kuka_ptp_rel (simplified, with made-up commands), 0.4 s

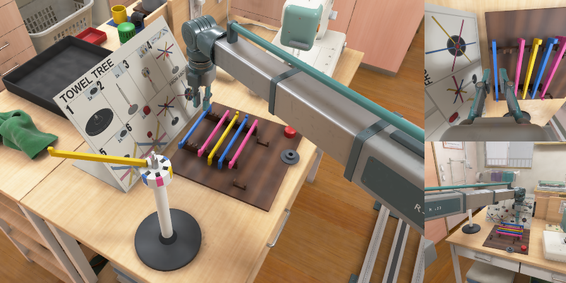R joints 25 85 175 176 0 -85 -118, 782 -341 97, 0 1 -100, -100 -5 0, 17. Torso joints 706. Camera 360 331 808, 33 -58 -74, -87 -50 0

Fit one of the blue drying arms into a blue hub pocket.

PTP_REL {A1 0.11, A2 -2.27, A3 2.6, A4 2.5, A5 0.00, A6 2.27, A7 -0.31}
